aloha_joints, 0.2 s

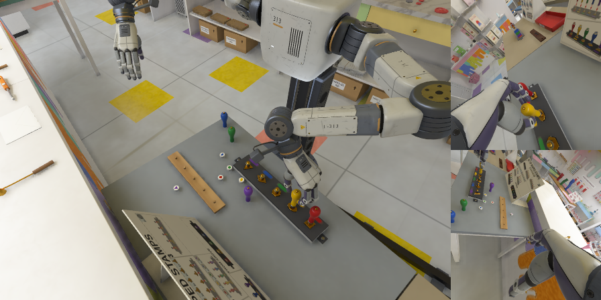R joints -39 117 42 97 129 -55 -32, 540 -319 1112, 0 0 -100, 65 76 0, 96, tips 15 -12 123, 21 106 124, 4 106 125, -13 107 122, -28 104 102. L joints 100 54 -110 112 69 -106 143, 495 340 961, 2 -1 -100, -5 -100 1, 33, tips 15 -23 124, 24 -70 125, 7 -71 126, -10 -40 66, -22 -39 59. Torso joints 695. Base. Camera 885 500 1638, -42 -48 -77, -71 70 -5
[1.751, 0.938, -1.918, 1.948, 1.209, -1.856, 2.502, 0.34, 0.015, -0.023, 0.124, 0.024, -0.070, 0.125, 0.007, -0.071, 0.126, -0.010, -0.040, 0.066, -0.022, -0.039, 0.059, -0.673, 2.039, 0.728, 1.698, 2.251, -0.954, -0.557, 1.00, 0.015, -0.012, 0.123, 0.021, 0.106, 0.124, 0.004, 0.106, 0.125, -0.013, 0.107, 0.122, -0.028, 0.104, 0.102, 0.695, 0.000, 0.000, 0.000]

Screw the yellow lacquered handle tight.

[1.802, 0.855, -1.995, 1.817, 1.413, -1.888, 2.736, 0.34, 0.015, -0.024, 0.124, 0.024, -0.070, 0.125, 0.007, -0.071, 0.125, -0.010, -0.040, 0.066, -0.021, -0.040, 0.059, -0.671, 2.036, 0.727, 1.702, 2.249, -0.953, -0.555, 1.00, 0.015, -0.012, 0.123, 0.021, 0.106, 0.124, 0.004, 0.106, 0.125, -0.013, 0.107, 0.122, -0.028, 0.104, 0.102, 0.696, 0.000, 0.000, 0.000]
